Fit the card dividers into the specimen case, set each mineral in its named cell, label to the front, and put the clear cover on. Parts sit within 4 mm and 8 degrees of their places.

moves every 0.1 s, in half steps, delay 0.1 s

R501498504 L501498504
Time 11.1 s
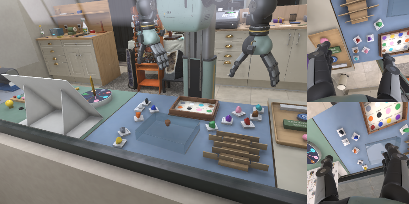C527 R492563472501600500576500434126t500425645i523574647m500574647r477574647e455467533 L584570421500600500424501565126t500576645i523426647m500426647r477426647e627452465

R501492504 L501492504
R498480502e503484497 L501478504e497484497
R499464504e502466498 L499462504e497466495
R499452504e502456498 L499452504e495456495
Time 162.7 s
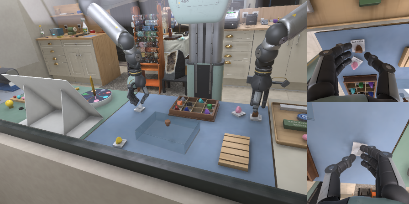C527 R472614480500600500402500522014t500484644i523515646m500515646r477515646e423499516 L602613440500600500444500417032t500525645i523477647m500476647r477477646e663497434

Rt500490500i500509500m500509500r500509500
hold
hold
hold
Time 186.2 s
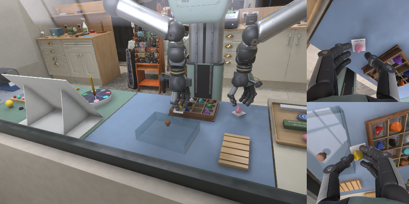C527 R522605445502600504556496583021t500482645i523513645m500520648r477512645e463500474 L589613452500600500404500472034t500526645i523475646m500474647r477475646e646501424

R570512538
R551514530500502498500t500508498i500499500r500499500
R538516523
R521512512
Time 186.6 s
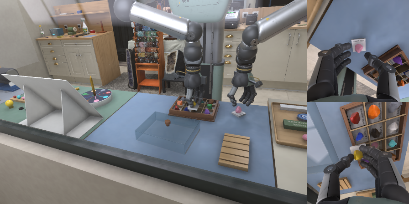C527 R537608453502600505558495582021t500481645i523513645m500519647r477512645e472506471 L589613452500600500404500472034t500526645i523475646m500474647r477475646e646501424

R510508508
R505502505
hold
hold
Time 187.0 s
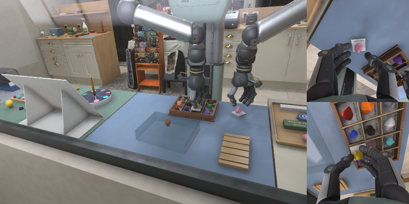C527 R541610455503600504558495581020t500481646i523512645m500520647r477511645e475508470 L589613452500600500404500472034t500526645i523475646m500474647r477475646e646501424

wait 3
R498500502
R498500500
hold
hold
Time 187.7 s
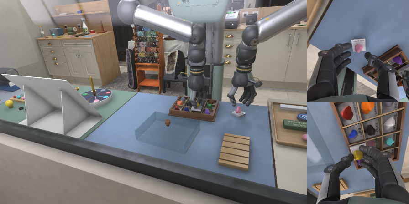C527 R541610455503600504558495581020t500481646i523512645m500520647r477511645e475508470 L589613452500600500404500472034t500526645i523475646m500474647r477475646e646501424

hold
R501500504497500503500
R501502504495498505500
R503506505495498505500
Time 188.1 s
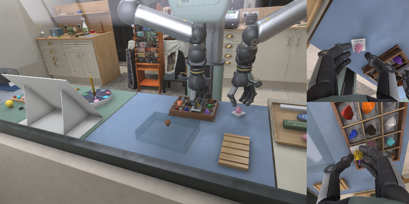C527 R541610455502600503558497582020t500481646i523512645m500520647r477511645e476508470 L589613452500600500404500472034t500526645i523475646m500474647r477475646e646501424

R503508505493500506500
R501510504
R499512504
R498514502498500500500e506502499
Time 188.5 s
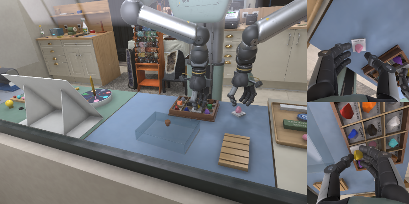C527 R541612455498600500557501582020t500481646i523512645m500520647r477511645e478509470 L589613452500600500404500471034t500526645i523475646m500474647r477475646e646501424

R498514502
R498510502
R500506502
R500502502
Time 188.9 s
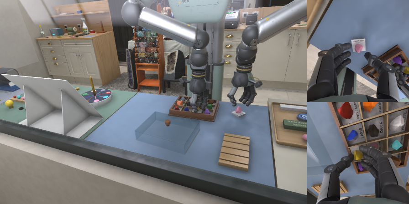C527 R541615455498600499557502582020t500481646i523512645m500520647r477511645e479510470 L589613452500600500404500472034t500526645i523475646m500474647r477475646e646501424

hold
hold
Rt500506498m500491498 L498504502
Rt500502499m500497499 L498510500
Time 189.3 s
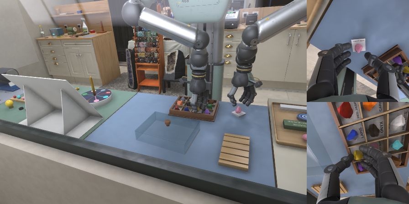C527 R541616455498600499557502582020t500481646i523512645m500520647r477511645e479510470 L589613452500600500404500472034t500526645i523475646m500474647r477475646e646501424

Rt500499500m500501500 L498518498
Ri500501500r500501500 L498524498
Rt500499500i500502500r500502500 L498526500
R498498502t500499500m500500499 L500524500
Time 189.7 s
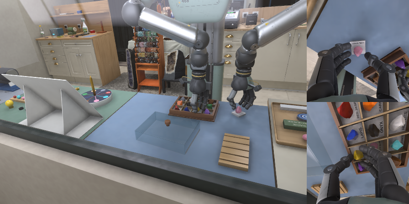C527 R541616455498600499557502582024t500480646i523512645m500522648r477512645e479510470 L588617451500600500404500472034t500526645i523475646m500474647r477475646e645504424

R498490502t500496500i500504500m500503499r500504500 L498516500
R498480502i500505500r500506500 L498508502t500498500i500501500m500502500r500501500
R498466502i500506501m500501500r500506501 L499502504t500495500i500505500m500506500r500504500
R496456501t500500499i500504501m500498500 Lt500491500i500508500m500509500r500508500
